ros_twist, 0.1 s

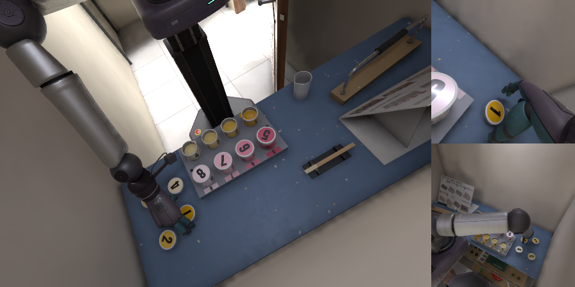R 541 -299 48, -1 0 -100, 99 10 -1, 88, tips 15 -5 124, 24 98 126, 6 98 125, -10 40 66, -21 40 59. Base. Camera 733 -88 697, -47 -2 -88, 43 87 -25

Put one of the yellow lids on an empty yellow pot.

twist: {linear: {x: 0.000, y: 0.000, z: 0.000}, angular: {x: 0.00, y: 0.00, z: 0.00}}
gripper: {position: 0.088}
thumb: {thumb_x: 0.000, thumb_y: 0.000, thumb_z: 0.000}
index: {index_x: 0.000, index_y: 0.000, index_z: 0.000}
middle: {middle_x: 0.000, middle_y: 0.000, middle_z: 0.000}
ring: {ring_x: 0.000, ring_y: 0.000, ring_z: 0.000}
little: {little_x: 0.000, little_y: 0.000, little_z: 0.000}
cmd_vel: {linear: {x: 0.000, y: 0.000}, angular: {z: 0.00}}
